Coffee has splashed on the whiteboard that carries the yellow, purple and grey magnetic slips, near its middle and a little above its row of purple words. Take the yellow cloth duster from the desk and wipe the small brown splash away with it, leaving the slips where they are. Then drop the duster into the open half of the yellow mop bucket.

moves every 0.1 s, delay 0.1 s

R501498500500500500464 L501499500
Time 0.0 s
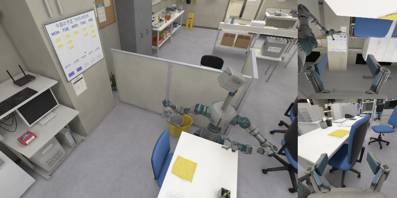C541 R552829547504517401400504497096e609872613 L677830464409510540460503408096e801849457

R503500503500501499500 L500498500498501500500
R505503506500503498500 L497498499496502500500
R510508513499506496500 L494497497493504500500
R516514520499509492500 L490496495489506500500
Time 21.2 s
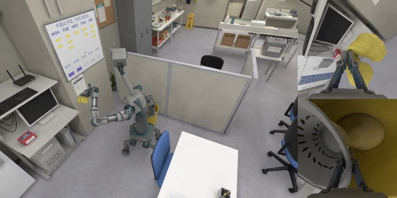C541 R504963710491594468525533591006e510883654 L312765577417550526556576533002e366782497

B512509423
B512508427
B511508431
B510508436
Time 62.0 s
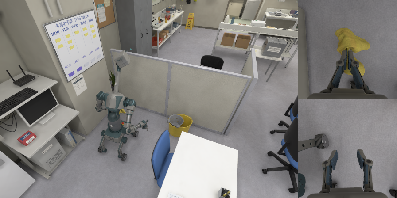C541 R484969615510596527590503456052e428889546 L371983742507593535591509459002e305916674

L525457523499500496500
L525457523499500496500
L525456524499501496500
L524456523499500496500
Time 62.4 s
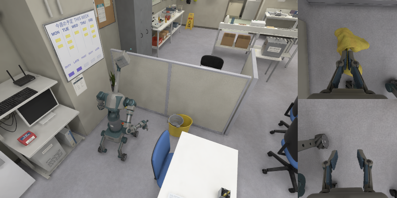C541 R484969615510596527590503456052e428889546 L382964752512593534591503458002e312915684

L524457523499500497500
L524457523500500497500
L525456523500500496500
L523458522499500496500
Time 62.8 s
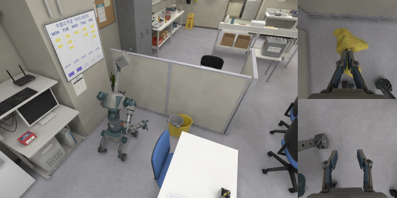C541 R484969615510596527590503456052e428889546 L393946762517593533591498458002e322912695

L521462520499500497500
L515472514500500497500
L509482509
L504491504
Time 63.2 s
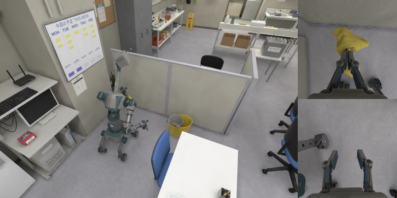C541 R484969615509596527590503456052e428889546 L400934769520593532591495459002e330908702

hold
hold
hold
hold
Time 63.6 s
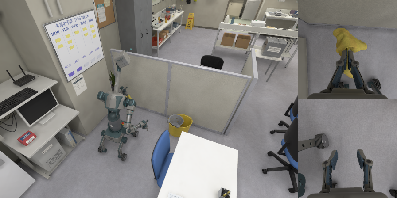C541 R484969615509596527590503456052e427889546 L400934769520592532591495459002e330908703

L499499499
hold
L499498499
hold
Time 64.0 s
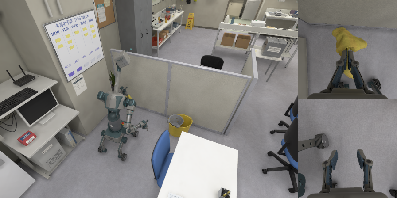C541 R484969615509596527590503456052e427889546 L400934769520592532591495459002e330908703

hold
hold
hold
hold
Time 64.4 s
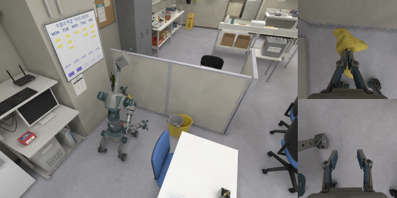C541 R484969615509596527590503456052e427889546 L400934769520592532591495459002e330908703

hold
hold
hold
hold
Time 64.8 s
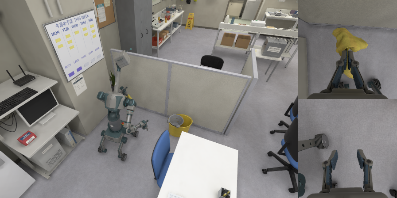C541 R484969615509596527590503456052e427889546 L400934769520592532591495459002e330908703

hold
hold
B500500498
B500497490
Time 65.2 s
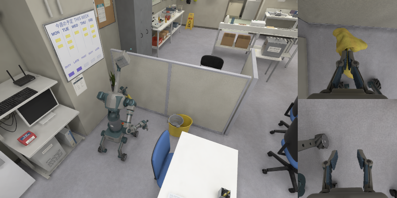C541 R484969615510596527590503456052e427889546 L400934769520592532591495458002e330908703

B499491476
B498485461
R501500499500500500500 B497481448
B497478438
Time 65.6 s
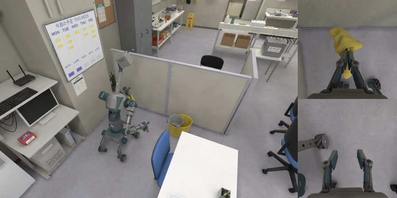C541 R489969601513596525585503447052e426889538 L423934763524592530586494449002e346908705

B497476431
B496475428
B496475428
B496476432
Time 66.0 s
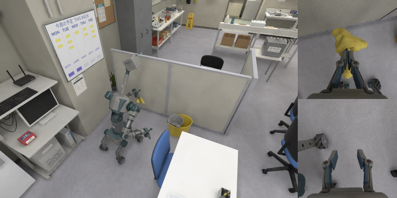C541 R496969572518596522572503430052e420889524 L465934744529593524573495432002e378908703

B497479439
B498483450
B498487462
B499492477
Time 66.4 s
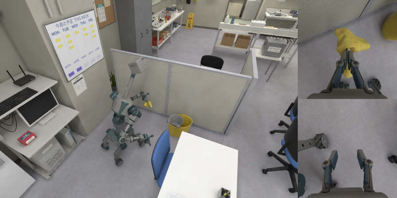C541 R497969550521596520560503420052e414889514 L493934725532593520562495422002e400908698

B500497490
B505501492
B512502483
B520501471
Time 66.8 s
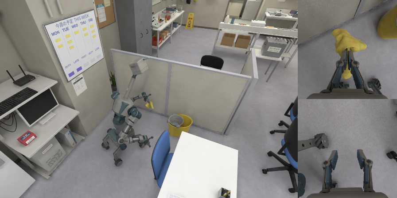C541 R496969548522596518557503418052e413889515 L499934722534592518558494419002e406908699

B528501460
B535501450
B540501442
B544501435
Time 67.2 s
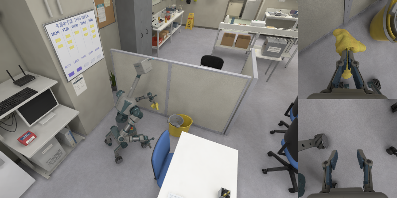C541 R500969543524596515544503410052e413889523 L528934715536592513546494412002e432908706

B548502429
B552502424
B554502421
B554501421
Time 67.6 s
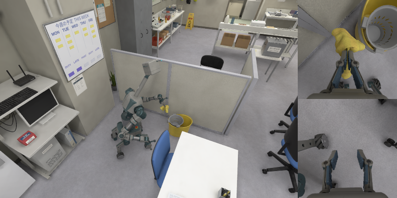C541 R504969536527596509523503403052e414889535 L570934698538593504525494403002e474908710

B553501421
B551501425
B548501429
B544501435
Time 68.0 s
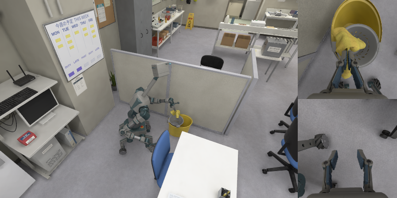C541 R506969527528596503501503400052e419889547 L607934670538593496503494400002e517908703

B539502442
B533502450
B526501460
B519501471
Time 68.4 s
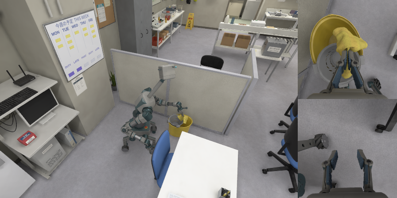C541 R507969521528596499485503401052e423889554 L628934647537593490488495401002e544908694

B512501482
hold
hold
B500500500
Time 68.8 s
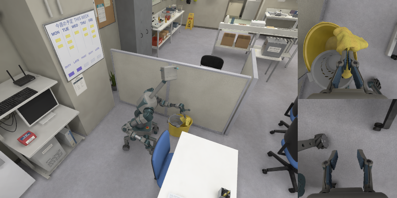C541 R506969520528596498482503402052e424889556 L632934641536592489484495401002e549908691

hold
hold
hold
hold
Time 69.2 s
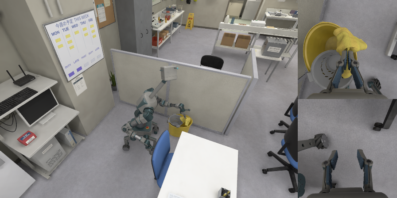C541 R506969520528596498482503402052e424889556 L632934641536592489484494401002e549908691

hold
hold
hold
hold
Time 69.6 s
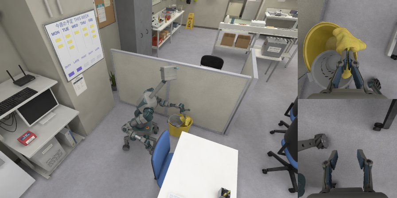C541 R506969520528596498482503402052e424889556 L632934641536592489484494401002e549908691

hold
hold
hold
hold
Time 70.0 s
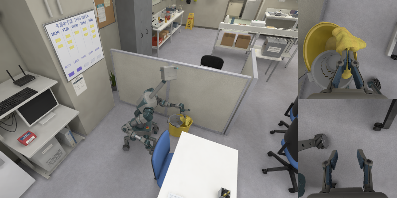C541 R506969520528596498482503402052e424889556 L632934641536592489484494401002e549908691

hold
hold
hold
hold
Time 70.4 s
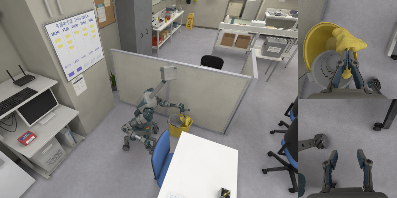C541 R506969520528596498482503402052e424889556 L632934641536592489484494401002e549908691

hold
hold
hold
hold
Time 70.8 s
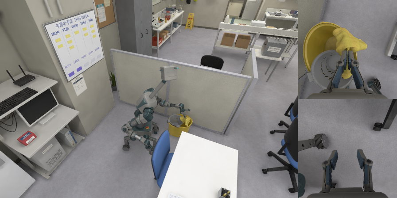C541 R506969520528596498482503402052e424889556 L632934641536592489484494401002e549908691

hold
hold
hold
hold
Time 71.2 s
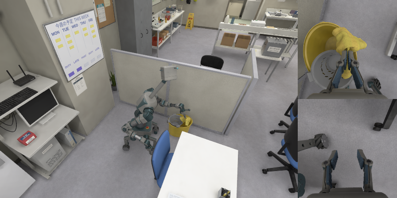C541 R506969520528596498482503402052e424889556 L632934641536592489484494401002e549908691

hold
hold
hold
L501498503502503500500
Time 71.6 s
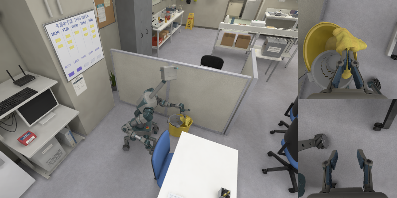C541 R506969520528596498482503402052e424889556 L632934641536592489484494401002e549908691

L504499507503507500500
L506499512505511499500
L508499515506515499500
L509499516507517499500
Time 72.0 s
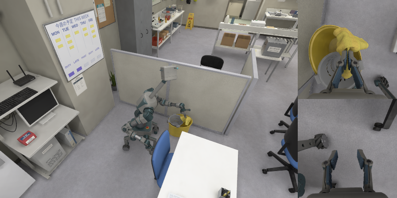C541 R506969520528596498482503402052e424889556 L635934646535593490469502405002e552905695

L509499516508517499500
L509499516508516499500
L509499517507516499500
L509499517507517498500
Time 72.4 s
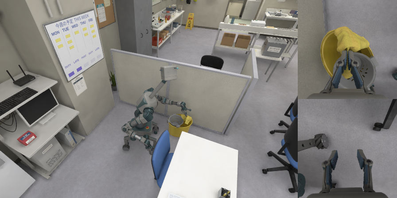C541 R506969520528596498482503402052e424889556 L639935653534594492447512416002e555900701

L509500517508517498500
L508502515508516499500
L508504515507516499500
L508506515507516499500
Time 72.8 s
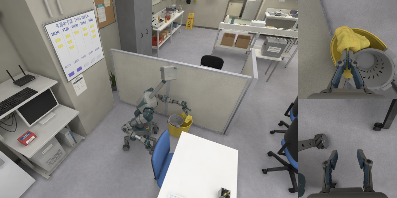C541 R506969520528596498482503402052e424889556 L643936659534594494428522434002e557896705

L508510515508517499500
L508517513508517499500
L507523512507516498500
L504530509506513498500
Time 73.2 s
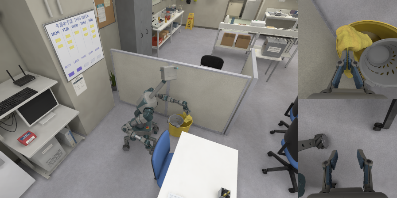C541 R506969520528596498482503402052e424889556 L646944665533594496415529457002e558894707

L502534506505511499500
L501537502504509499500
L500537500504507499500
L499538499503506499500
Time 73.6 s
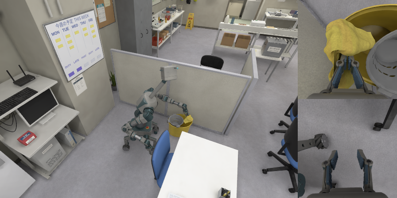C541 R506969520528596498482503402052e424889556 L647960667534594498410532471002e558897704

L499536499503506499500
L499530500503505499500
L499522500502504499500
L499511499
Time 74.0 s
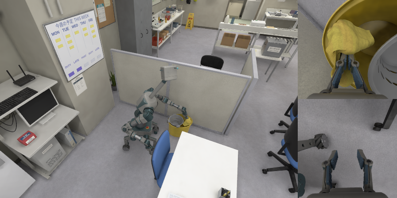C541 R506969520528596498482503402052e424889556 L647974667534594499408533480002e558899698

hold
hold
hold
hold
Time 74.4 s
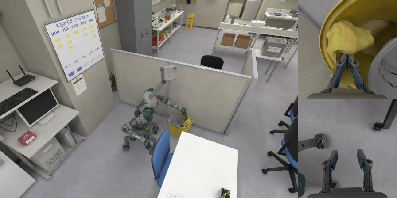C541 R506969520528596498482503402052e424889556 L647975667534594499408533480002e558899698

hold
hold
hold
hold
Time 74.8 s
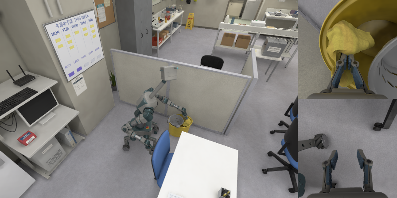C541 R506969520528596498482503402052e424889556 L647975667534594499408533480002e558899698

hold
hold
hold
hold
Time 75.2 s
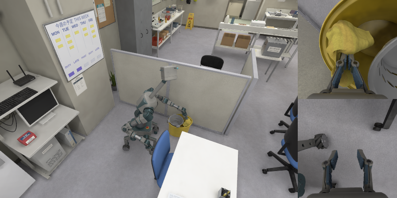C541 R506969520528596498482503402052e424889556 L647975667534594499408533480002e558899698

hold
hold
hold
hold
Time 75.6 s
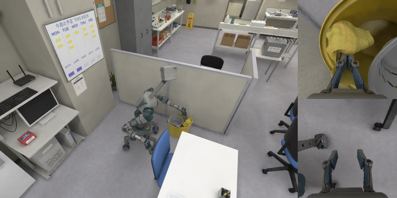C541 R506969520528596498482503402052e424889556 L647975667534594499408533480002e558899698

L500498499500500500540
L500498499500500500540
L499498500500500500540
L499498501500500500540
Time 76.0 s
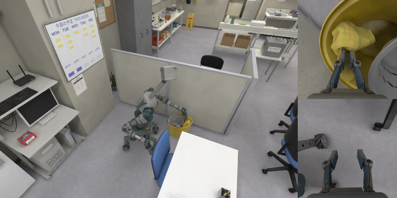C541 R506969520528596498482503402052e424889556 L647975666534594499408533480027e558899697

L499498500500500500533
hold
hold
hold
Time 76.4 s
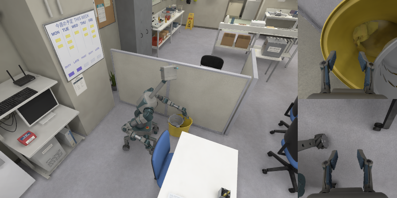C541 R506969520528596498482503402052e424889556 L648975667534594499408533480060e558899697

hold
hold
hold
L498493500
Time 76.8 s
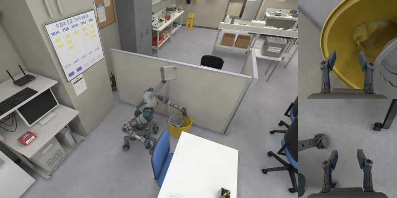C541 R506969520528596498482503402052e424889556 L648975667534594499408533480059e558899697

L498483500
L498469500
L497460499
L494455496
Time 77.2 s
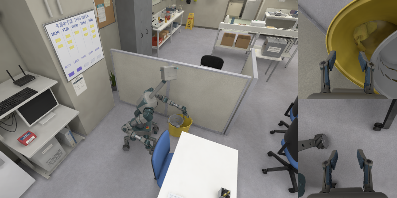C541 R507969520528596498482503402052e424889556 L647964666534594499408534480060e557897703

L491454494
L490455494500501500500e502490514
L490456494
L491463495
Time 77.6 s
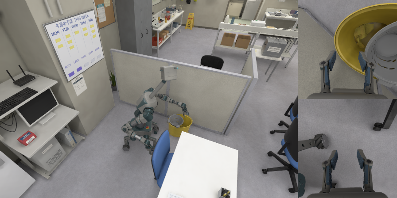C541 R506969520528596498482503402052e424889556 L643945664535594499408534481060e557894710

L493473496
L496484498
L498492499
hold
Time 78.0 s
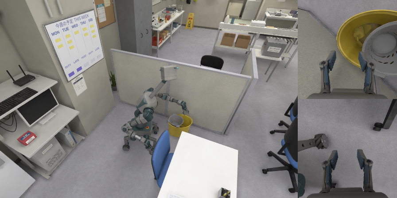C541 R506969520528596498482503402052e424889556 L641938663535594499408534480060e558892711

hold
hold
hold
hold
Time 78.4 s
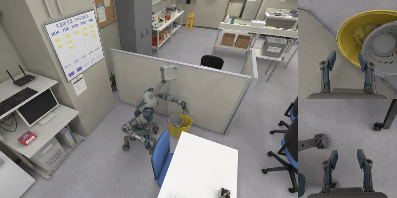C541 R506969520528596498482503402052e424889556 L641937663534594499408534480060e558892711

hold
hold
hold
hold
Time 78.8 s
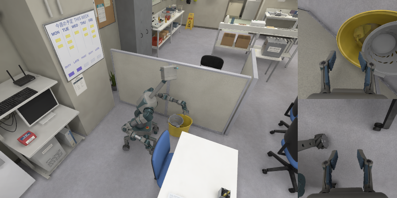C541 R506969520528596498482503402052e424889556 L641938663534594499408534480060e558892711

hold
hold
hold
hold
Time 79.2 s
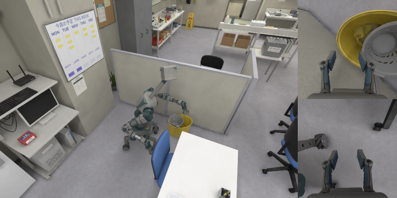C541 R506969520528596498482503402052e424889556 L641938663534594499408534480060e558892711

hold
hold
hold
hold
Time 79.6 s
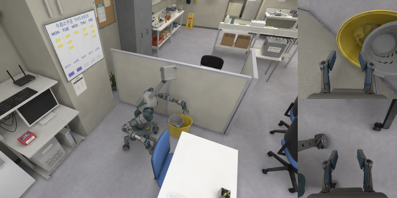C541 R506969520528596498482503402052e424889556 L641938663534594499408534480060e558892711

done
